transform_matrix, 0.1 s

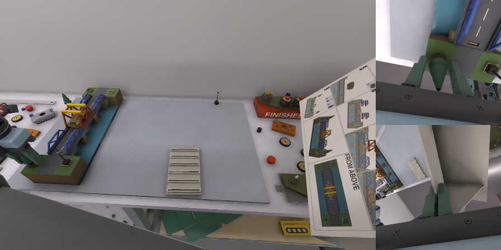R 479 -365 1256, 5 51 -86, -7 -86 -51, 3. L 294 558 953, 1 -1 -100, 21 -98 1, 42. Base. Head 15 46. Camera 138 21 1403, 67 18 -72, 26 -97 0
right matrix: 0.996 -0.074 0.055 0.479 -0.092 -0.856 0.509 -0.365 0.009 -0.511 -0.859 1.256; gripper: 0.003
left matrix: 0.978 0.208 0.010 0.294 0.208 -0.978 -0.006 0.558 0.009 0.008 -1.000 0.953; gripper: 0.042
base: 0.000 0.000 0.000
head: 0.262 0.803

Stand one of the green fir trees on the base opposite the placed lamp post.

right matrix: 0.996 -0.074 0.055 0.479 -0.092 -0.854 0.511 -0.365 0.010 -0.514 -0.858 1.256
left matrix: 0.978 0.208 0.010 0.294 0.208 -0.978 -0.005 0.558 0.009 0.007 -1.000 0.961
